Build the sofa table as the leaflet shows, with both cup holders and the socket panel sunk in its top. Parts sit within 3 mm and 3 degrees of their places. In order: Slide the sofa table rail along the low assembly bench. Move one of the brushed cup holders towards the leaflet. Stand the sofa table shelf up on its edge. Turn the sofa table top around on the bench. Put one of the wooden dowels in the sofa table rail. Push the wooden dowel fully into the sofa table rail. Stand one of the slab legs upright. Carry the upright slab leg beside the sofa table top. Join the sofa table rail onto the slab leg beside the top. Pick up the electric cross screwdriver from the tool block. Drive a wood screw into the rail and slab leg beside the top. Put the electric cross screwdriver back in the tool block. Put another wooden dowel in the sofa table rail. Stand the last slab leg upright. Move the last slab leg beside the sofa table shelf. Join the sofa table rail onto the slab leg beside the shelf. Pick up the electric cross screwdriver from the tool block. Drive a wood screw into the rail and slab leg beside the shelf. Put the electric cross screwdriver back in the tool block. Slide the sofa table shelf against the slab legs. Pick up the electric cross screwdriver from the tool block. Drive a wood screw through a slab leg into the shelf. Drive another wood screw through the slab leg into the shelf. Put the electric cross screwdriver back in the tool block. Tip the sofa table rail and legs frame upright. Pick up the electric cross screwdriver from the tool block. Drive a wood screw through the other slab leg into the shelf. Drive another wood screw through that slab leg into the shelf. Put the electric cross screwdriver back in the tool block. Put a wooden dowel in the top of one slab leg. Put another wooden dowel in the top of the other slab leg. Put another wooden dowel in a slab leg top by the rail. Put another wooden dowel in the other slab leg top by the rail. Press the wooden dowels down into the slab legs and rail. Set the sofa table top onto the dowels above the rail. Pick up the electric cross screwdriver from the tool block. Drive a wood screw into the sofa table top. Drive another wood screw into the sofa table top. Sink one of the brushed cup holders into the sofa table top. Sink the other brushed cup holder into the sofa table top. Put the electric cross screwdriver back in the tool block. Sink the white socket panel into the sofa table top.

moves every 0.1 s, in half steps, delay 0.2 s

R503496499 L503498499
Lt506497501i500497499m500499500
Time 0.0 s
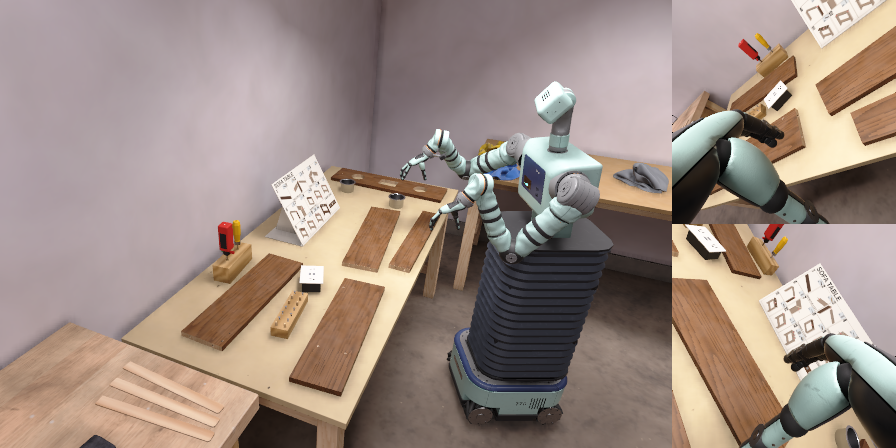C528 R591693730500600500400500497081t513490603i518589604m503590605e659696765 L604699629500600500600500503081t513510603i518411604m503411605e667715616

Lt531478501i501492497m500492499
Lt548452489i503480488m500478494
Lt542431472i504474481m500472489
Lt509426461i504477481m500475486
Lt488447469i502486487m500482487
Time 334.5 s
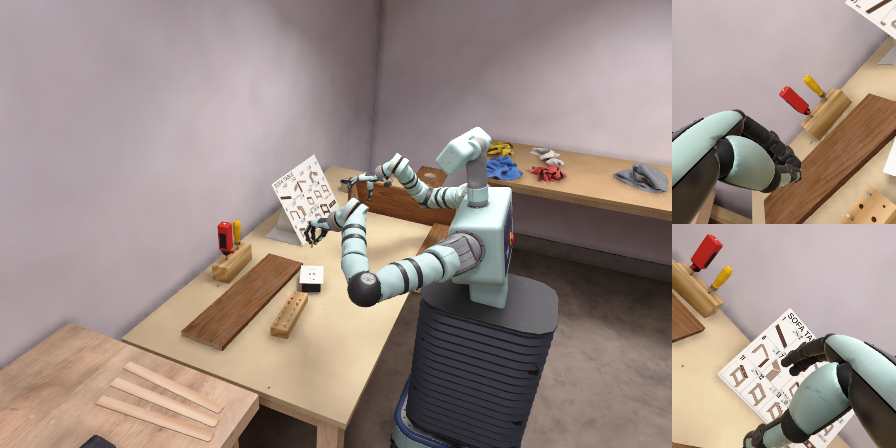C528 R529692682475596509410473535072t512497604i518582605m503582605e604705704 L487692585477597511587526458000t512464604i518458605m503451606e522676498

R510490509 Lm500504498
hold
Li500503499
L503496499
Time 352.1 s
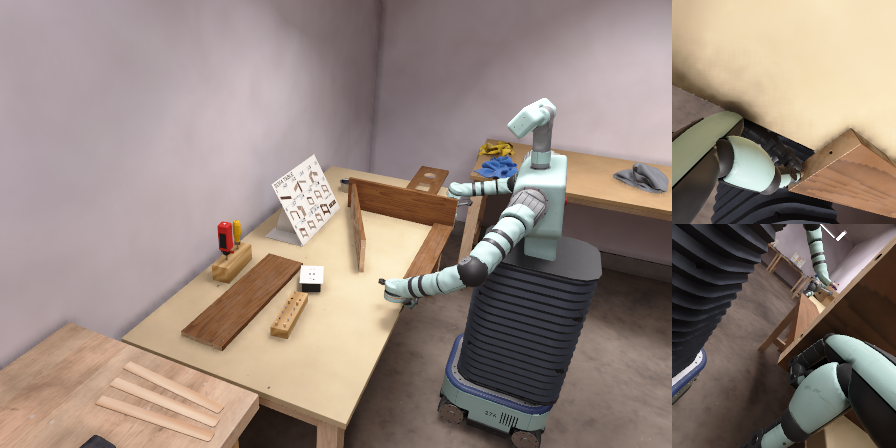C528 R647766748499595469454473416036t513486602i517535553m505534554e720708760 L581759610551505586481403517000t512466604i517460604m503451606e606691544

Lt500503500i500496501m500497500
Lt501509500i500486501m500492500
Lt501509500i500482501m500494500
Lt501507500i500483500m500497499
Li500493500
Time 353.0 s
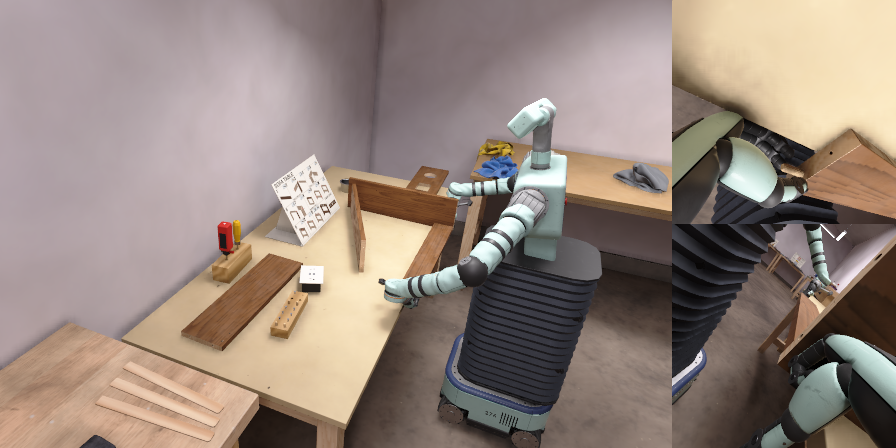C528 R647766748499595469454473416036t513486602i517535553m505534554e720708760 L581759610551505586481403517021t512476604i517441605m503444605e606691544

hold
L494498492
L490498484
L487496475e504508501
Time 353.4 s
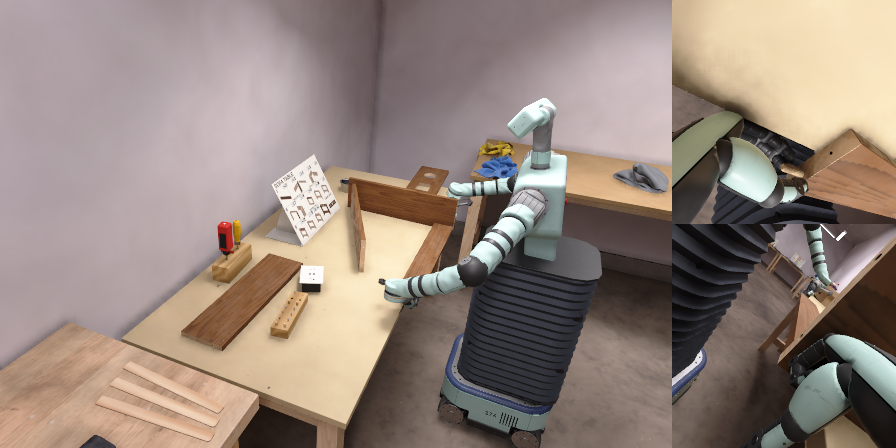C528 R647766748499595469454473416036t513486602i517535553m505534554e720708760 L581759610551505586481403517020t512477604i517444606m504444606e606691544

L483496467e508514501
L482492465e508512501
L482490465e506508500
L486490472
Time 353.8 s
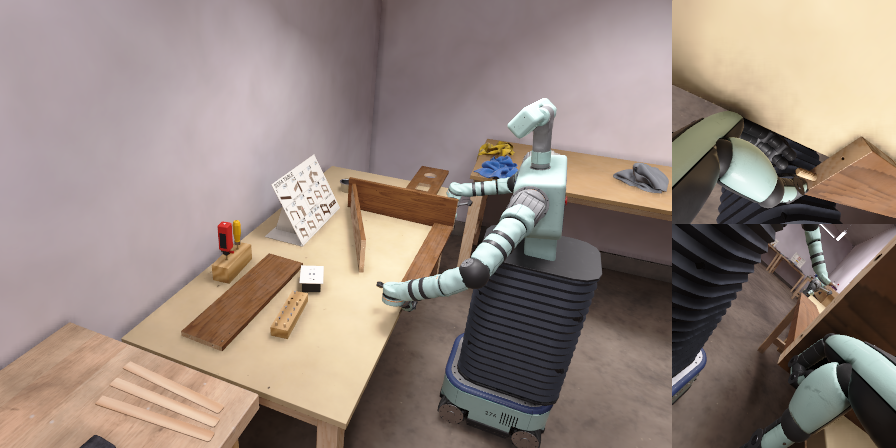C528 R647766748499595469454473416036t513486602i517535553m505534554e720708760 L578759605551505586481403517020t512477604i517444606m504444606e608692544

L491492482
L495494490
hold
hold
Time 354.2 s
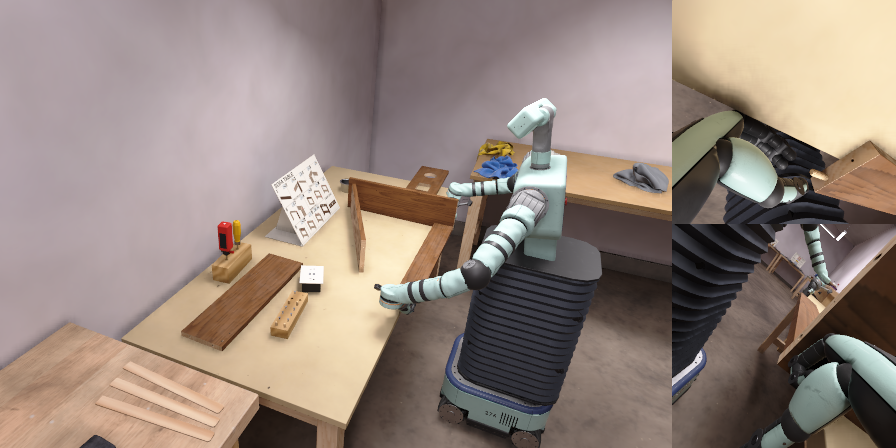C528 R647766748499595469454473416036t513486602i517535553m505534554e720708760 L576758600551505586481403517020t512477604i517444606m504444606e608692543

Lt500503500i500498500m500498500
Lt500508500i500492500m500492500
Lt500512500i500488500m500488500
hold
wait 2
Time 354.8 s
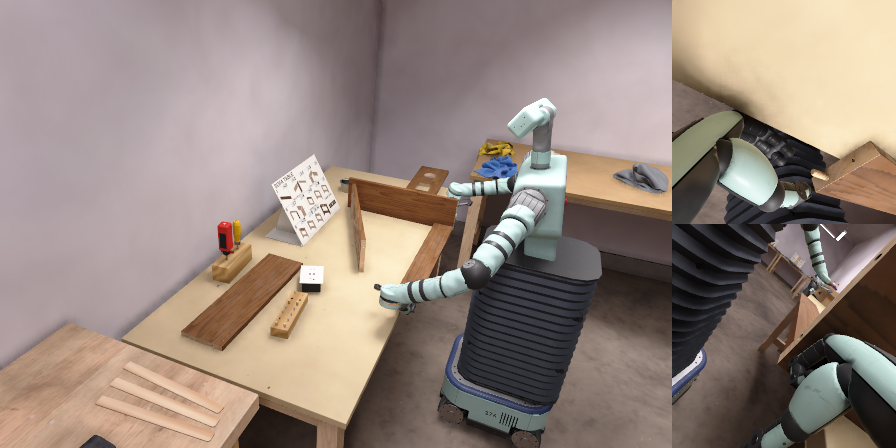C528 R647766748499595469454473416036t513486602i517535553m505534554e720708760 L576758599552505586481403517034t512483604i517437606m504437606e608692543

hold
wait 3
Lt500513500i500513500m500513500
Lt501523498i501516500m499518498
Lt501522497i500525493m500523490
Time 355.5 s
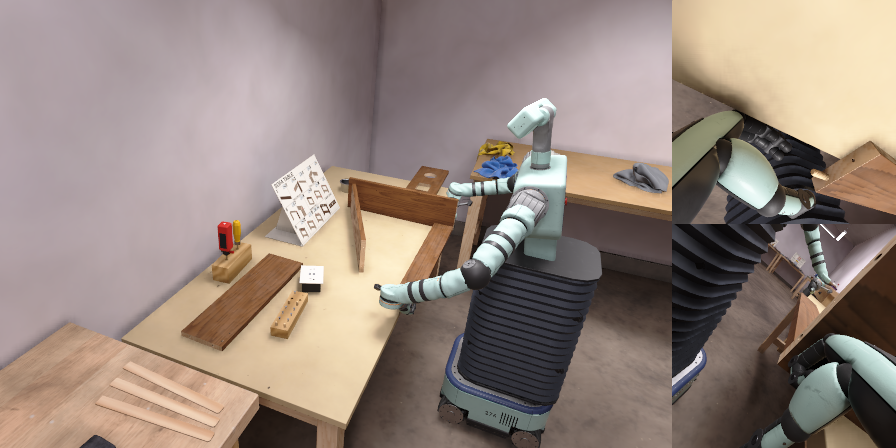C528 R647766748499595469454473416036t513486602i517535553m505534554e720708760 L576758599552505586481403517045t512489604i517432606m504432606e608692543

Li499524491m501522488
Li498521489m501520486
Li499515489m501517484
Lt500501500i499509491m501514482
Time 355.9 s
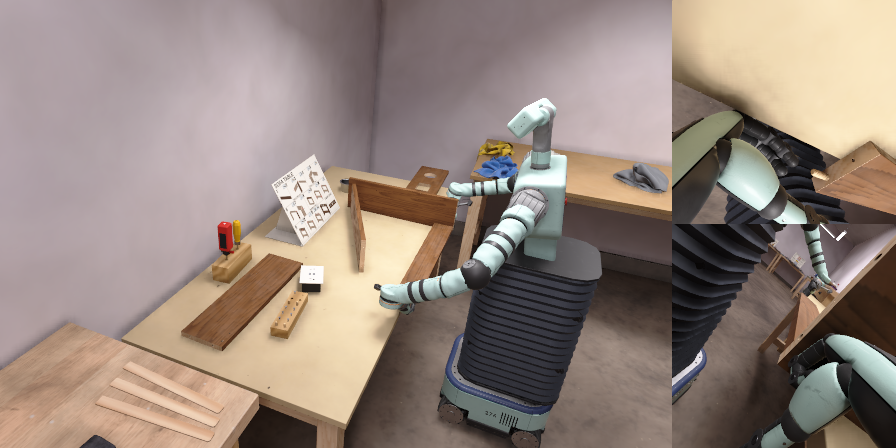C528 R647766748499595469454473416036t513486602i517535553m505534554e720708760 L576758599552505586481403517042t513512602i517458600m503457597e608692543

Li499505492m500509484
Li500503493m500504488
Li500502493m500500490
Li500501493m500498492
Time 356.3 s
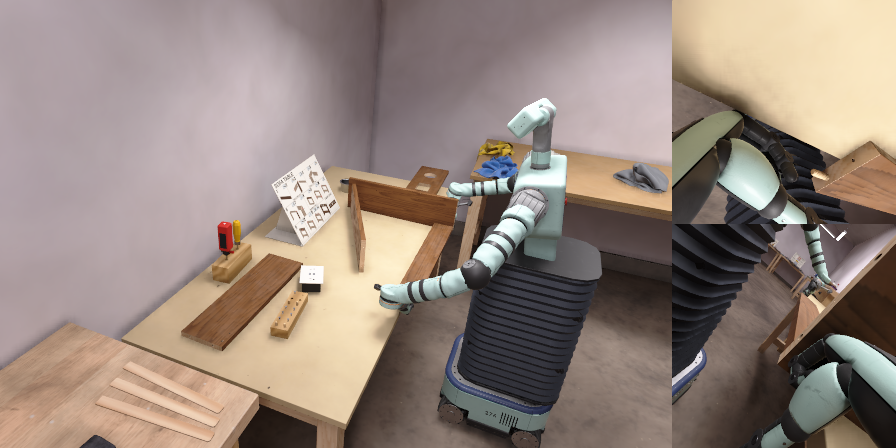C528 R647766748499595469454473416036t513486602i517535553m505534554e720708760 L576758599552505586481403517027t513514602i516473588m505476577e608692543

Li500501493m500497493
Li500500493m500497493
L501496498503504503500i500500493m500496494
L503498497506506506500i500499493m500496494
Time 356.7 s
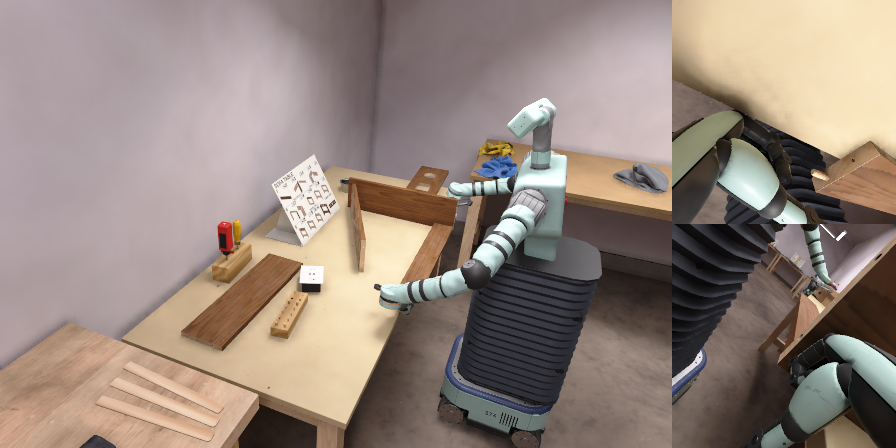C528 R647766748499595469454473416036t513486602i517535553m505534554e720708760 L576758599552505586481403517026t513514602i516475579m505475565e608692543

L508498494510510509500i500499493m500495495
L514500494512516514500i500498493m500495495
L521500494515520518500i500498494
L525500493517522518500i500497494
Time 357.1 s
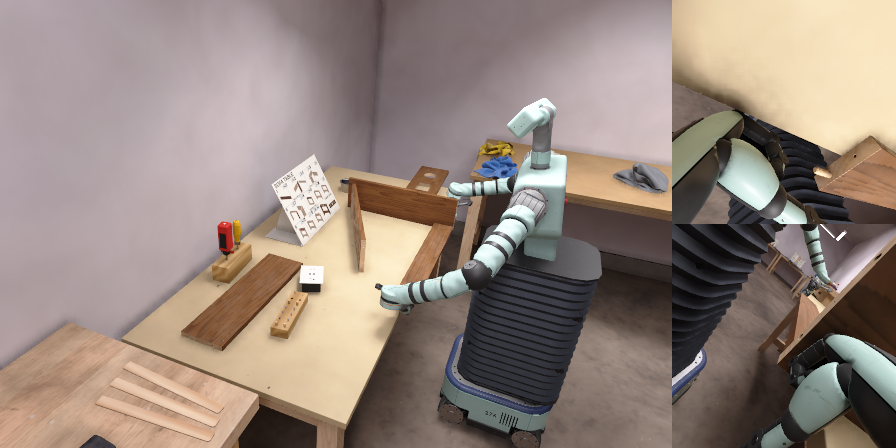C528 R647766748499595469454473416036t513486602i517535553m505534554e720708760 L577757599555504584486402514029t513514602i516475569m505470557e609693542

L526500492519522521500i501497494
L528500492520522521500i501496495
L528500490520522521500i501496495
L526500490520522521500i500496495
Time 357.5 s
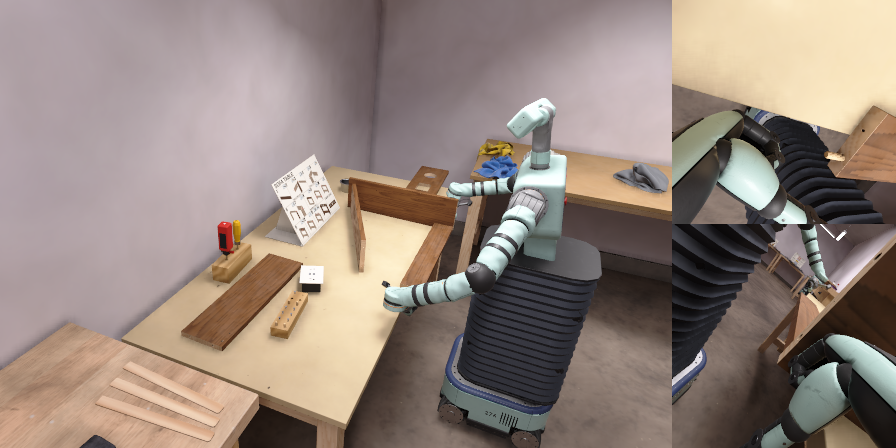C528 R646766748500595469454473416036t513486602i517535553m505534554e720708760 L582758597567503574502400502033t513514602i516471561m505467554e612694540

L526500492519522521500i500496496
L523502493518522523500
L521502494520522523500
L516500497520522521500
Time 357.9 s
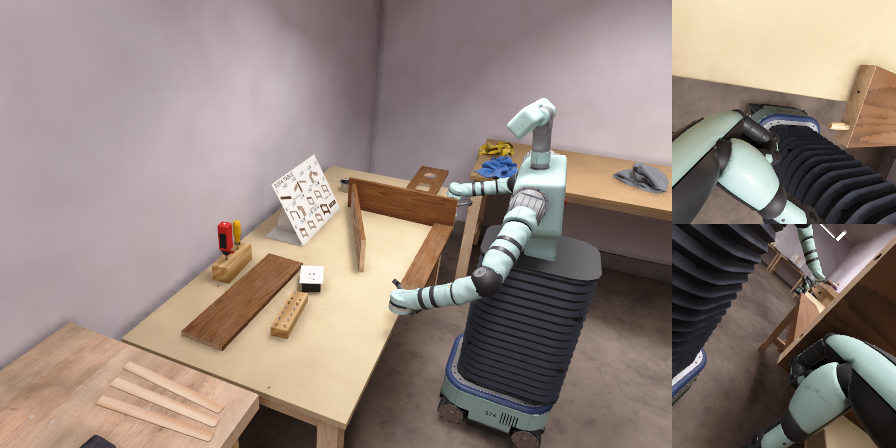C528 R647766748500595470454473416036t513486602i517535553m505534554e720708760 L588759595578505562518403485035t513514602i517466554m505467554e616695538

L511500497519522521500
L509502499519522521500
L508502501520522521500
L506502500520522523500
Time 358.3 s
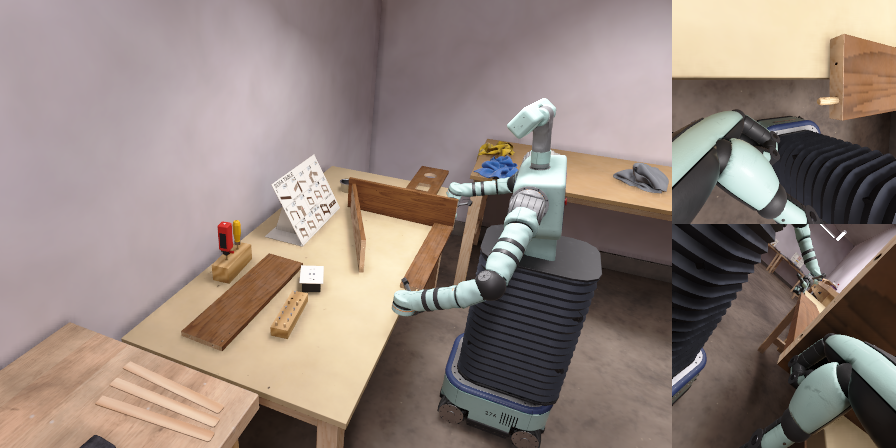C528 R647766748500595470454473416036t513486602i517535553m505534554e720708760 L591760593586511549530410467036t513514602i517465554m505467554e619698537

L504502499518522523500
L504500499518522523500
L506502500520522523500
L506502500520522523500
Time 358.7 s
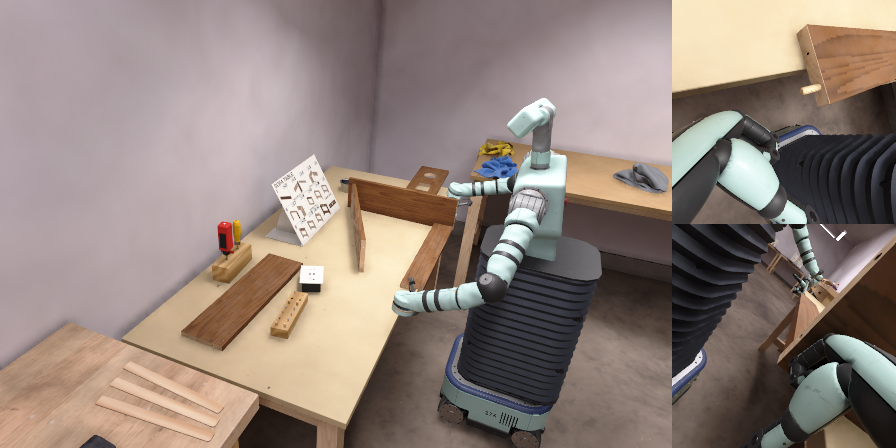C528 R647766748500595470454473416036t513486602i517535553m505534554e720708760 L593761593591520536537423448036t513514602i517465554m505467554e621701538

L505502497518520523500
L505502497518520523500
L504502499518522523500
L504502499518522523500
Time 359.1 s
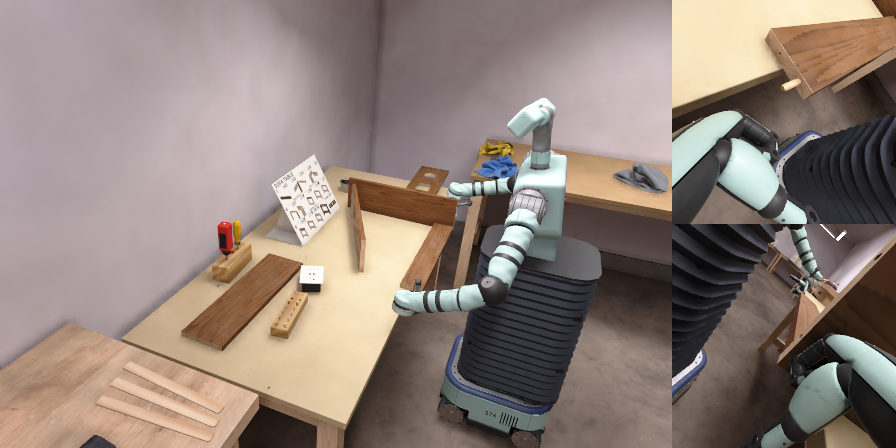C528 R647766748500595469454473416036t513486602i517535553m505534554e720708760 L594763592592532524540439432036t513514602i517465554m505467554e623703539

L504504499518522523500
L504504499518522523500
L504502499520522523500
L504504499520522523500
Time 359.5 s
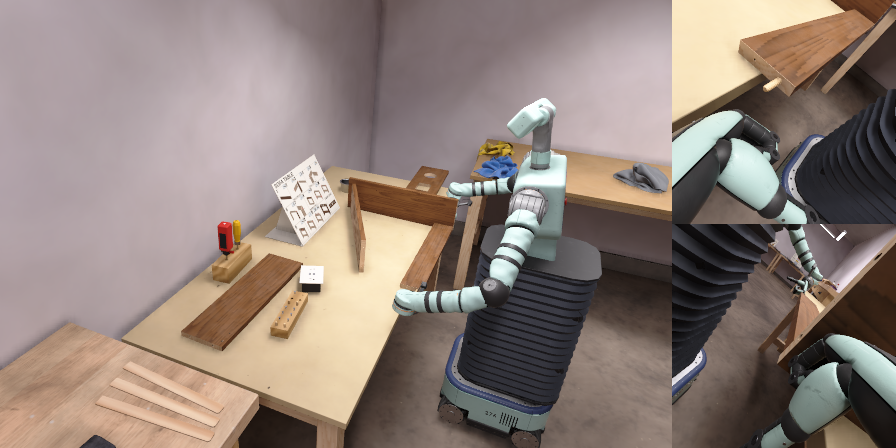C528 R647766748500595469454473416036t513486602i517535553m505534554e720708760 L594764592588545514536456418036t513514602i517465554m505467554e624706540

L503504499518520523500
L503504499517520525500e511516510
L500504500517522525500
L496504501516522522500
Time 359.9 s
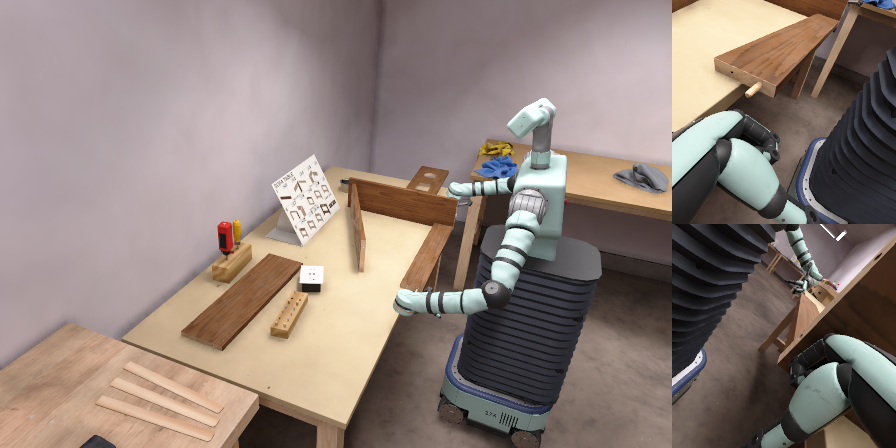C528 R647766748500595469454473416036t513486602i517535553m505534554e720708760 L594766591580559508527475407036t513514602i517465554m505467554e626708541

L491504503518520523500
L486504506517520525500
L485504508517522525500
L482502509517522525500
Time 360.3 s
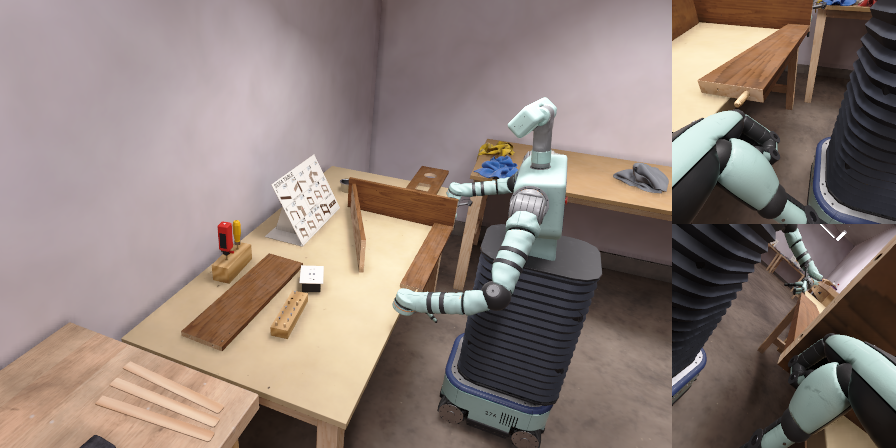C528 R647766748500595469454473416036t513486602i517535553m505534554e720708760 L593768592571570505516490402036t513514602i517465554m505467554e628711543

L480502508517520525500
L480504508517520526500
L480504508515522526500
L480504508515520524500
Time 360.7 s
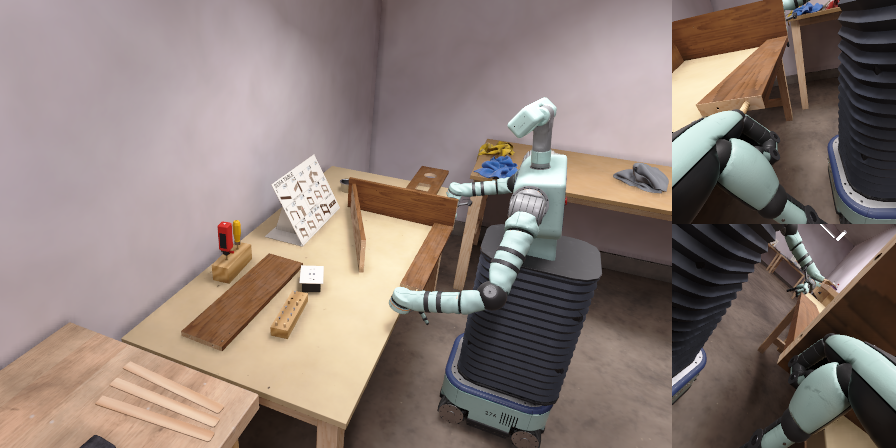C528 R647766748500595469454473416036t513486602i517535553m505534554e720708760 L588770594555583505498507400036t513514602i517465554m505467554e626714547

L483502507514516521500
L487502506512514516500
L492500504507510511500
L496498501504506508500
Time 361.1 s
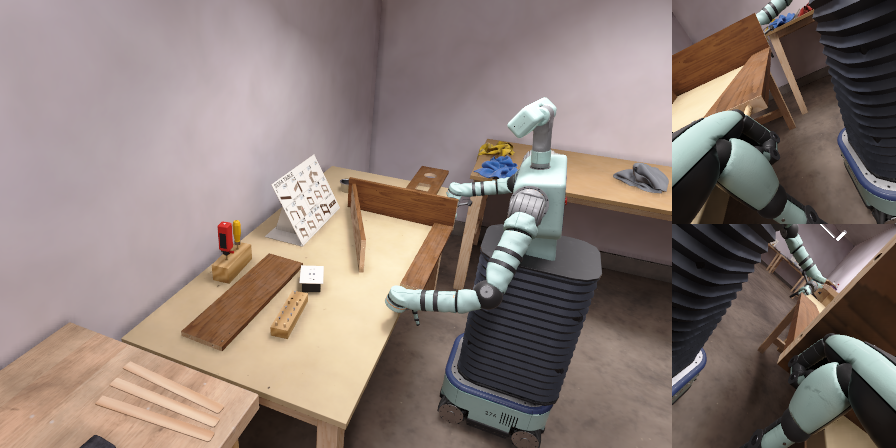C528 R647766748500595469454473416036t513486602i517535553m505534554e720708760 L583771596542591508483517403036t513514602i517465554m505467554e625716551

L498498499
hold
L502498501
hold
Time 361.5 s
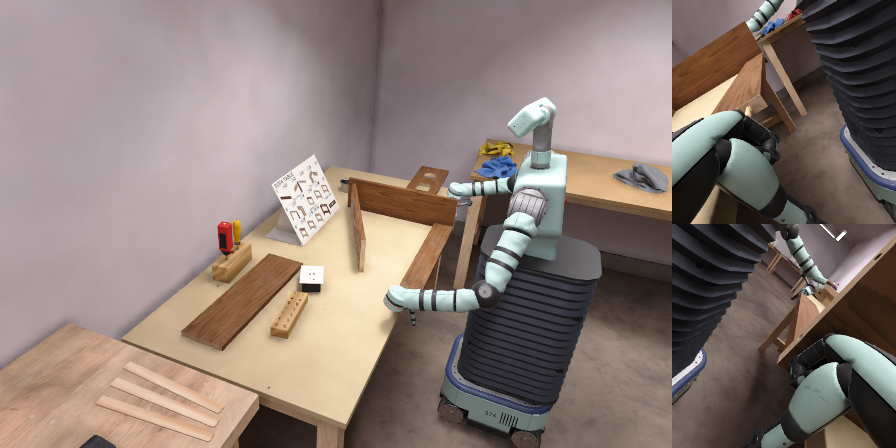C528 R647766748500595469454473416036t513486602i517535553m505534554e720708760 L581772596535593510475520405036t513514602i517465554m505467554e624717552

hold
L504496506
R501496498 L508496513
R499496496 L511498518e508512507
L512498521
R501498498 L511496518
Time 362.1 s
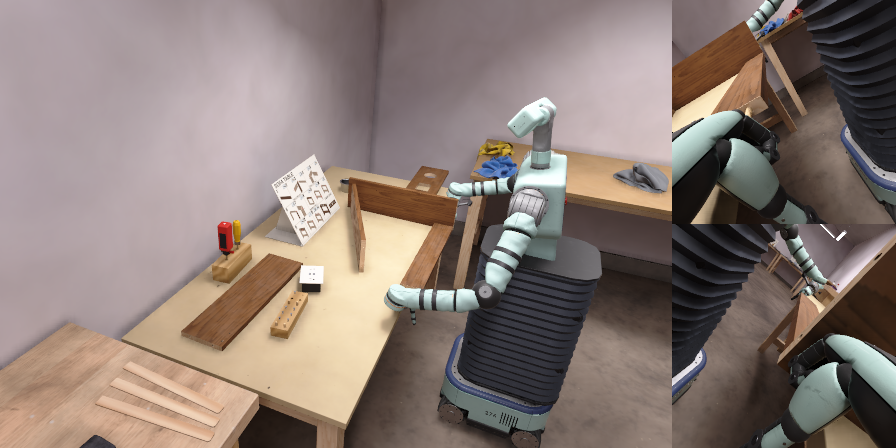C528 R647766748500595469454473416036t513486602i517535553m505534554e720708760 L582772597535593510475520405036t513514602i517465554m505467554e625717552

R499498496m500501501 L510498514
L508498513
R499498496m500501502 L505498510
L506498513m500499501
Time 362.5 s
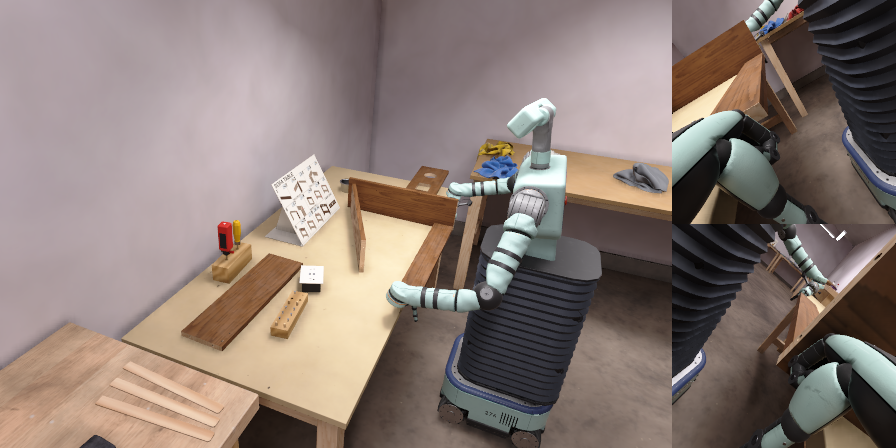C528 R646766748499595469454473416036t513486602i517535553m505534553e720709760 L584772602535593510475520405036t513514602i517465554m505467554e626719553

R500498494m500502504 L508498515m500498502
R498498493m499502505 L508498515m500497502
Ri500501501 L508496515m500497503
L507496517m499497505
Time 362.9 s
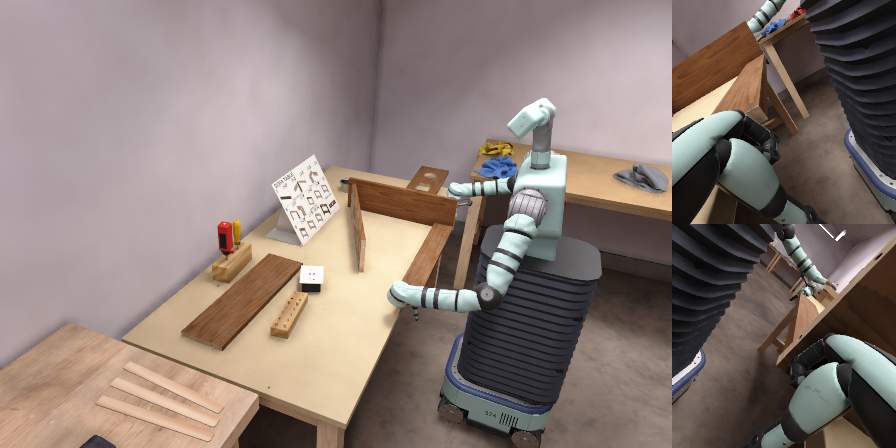C528 R646766747499595469453472416035t513486602i517535553m505533553e720709760 L585772604535593511476521405036t513514602i517465554m505467553e627720554

R497498491m500503504 L506496519m499497506
R497498489i500501502m501504504 L506496519m500497507
Ri501501502m501504503 L506496519m501498507
Ri501501503m501504504 L507496517
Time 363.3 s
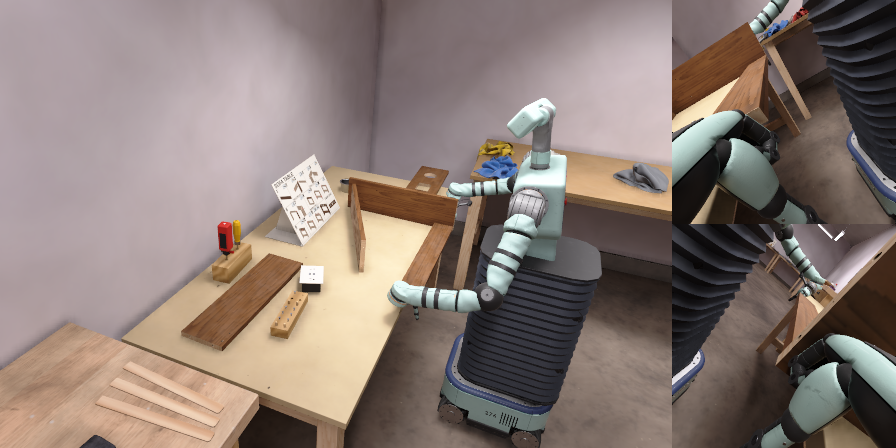C528 R646766748499595469453472416035t513486602i517535553m504533553e720709760 L585772605536592513477522405036t513514602i517465554m504466553e627720554

Ri501502503m501503504 Lm501498504
Lm501498502
Ri499503504m500502506 Lm501498500
Rm499501506 Lm500498498
R494498486i498503504m498500507 L507498517m499497498
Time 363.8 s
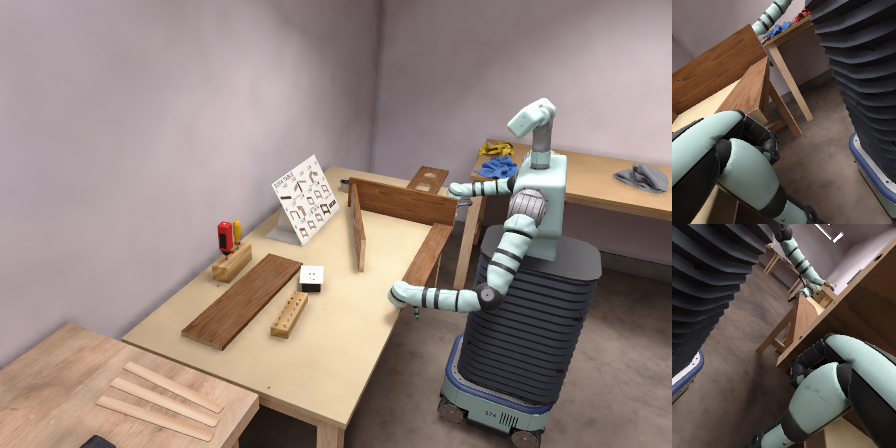C528 R646766748499595468453471416036t513486602i518535553m506534552e720709760 L586772606536592514477523405036t513514602i517465554m505466556e628721554

R493498483m498501507 L508498520m498497500
R492498480m498502505 L510496522m498497504
R490498478i501503504m499504504 L511496525m498498509
Ri503503504m500503503 Lm499499512
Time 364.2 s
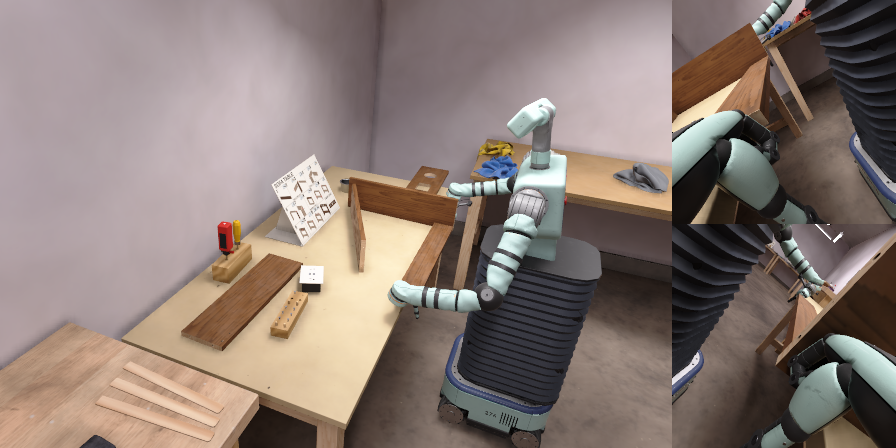C528 R646766748499595468453471417035t513486602i516535553m504531554e720709760 L586772607536592514478523405036t513514602i517465554m505465549e628721555

Ri503502504 L509498518m501499513
R495498484 L507498511m503497512
R497498489i502502504m500502504 L505498504m504494509
Ri502503504 L505498504m503492504
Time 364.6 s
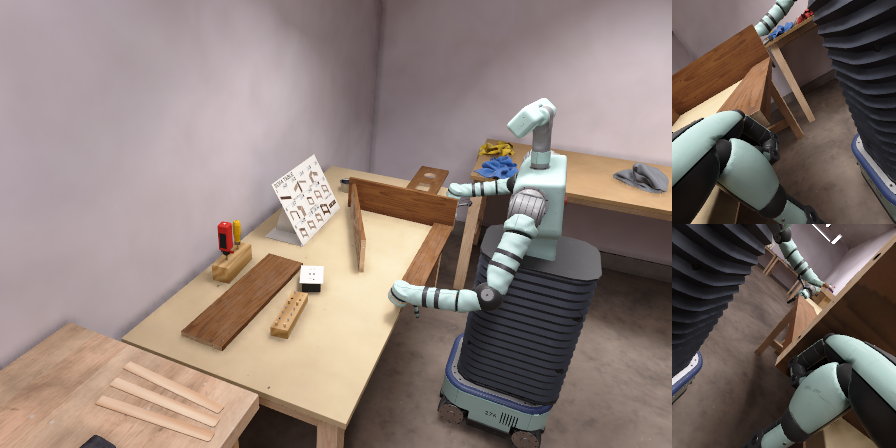C528 R646766747498594467453470417034t513486602i517535552m503531552e720709760 L586772607537592515478524405035t513514602i517465554m502469555e628721555

L504498506m502492498
Lm500495497
Ri500503504
R495498490i499503504m500501503
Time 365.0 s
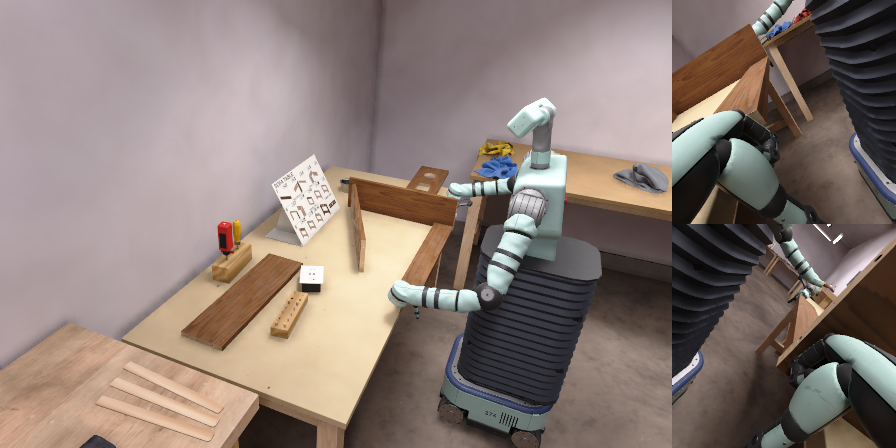C528 R646766747498595468454471416035t513486602i519535553m503532553e720709760 L586772606536592514477523405038t513514602i517465554m507463558e628721554

R496498492i498502505 L503498503
R499498496 L499498496
R504496501i498502504 L494496481m500497500
R508496509i499502503m500501501 L490496472m500497499
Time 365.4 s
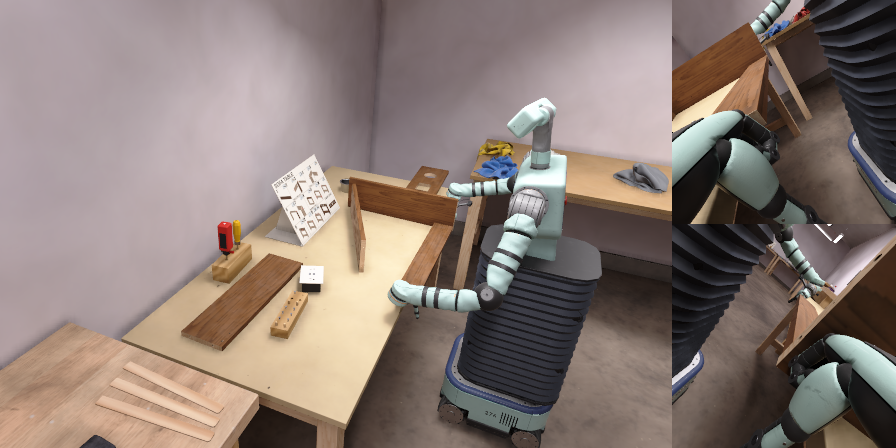C528 R646766748499595468454471416035t513486602i517535553m503532554e720709760 L586772606536592513477522405038t513514602i517465553m507462555e627720554

R510496516i499501502m500501501 L489496469m500497499
R508498515 L492498474
R505498510 L496498486
hold
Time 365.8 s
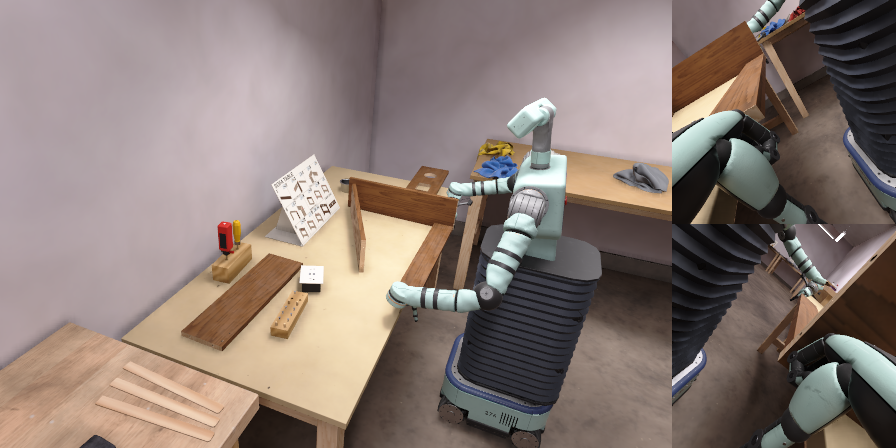C528 R647766750499595469454472416036t513486602i516537558m503533556e720708760 L584772601535593511475520405040t513514602i517465553m507458555e626719553

hold
hold
R501490504502504501500 L501490498499496502500
R498482512502510501500 L500480500499492502500
